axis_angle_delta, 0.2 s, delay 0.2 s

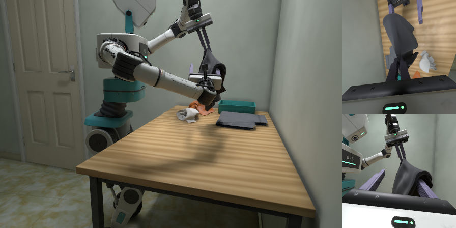R 462 -166 1102, -1 93 37, 100 3 -4, 100. L 485 -46 1181, 37 -3 -93, -93 7 -37, 8. Base. Camera 411 -1249 1120, -9 97 -22, 100 9 2

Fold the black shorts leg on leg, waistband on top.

right position: -2.2 -0.9 3.1; rotation: -0.97 -0.12 -0.23 11.0; gripper: 9.4
left position: 0.0 0.0 0.1; rotation: 0.24 -0.97 0.01 0.1; gripper: 0.5
base: 0.0 0.0 0.0
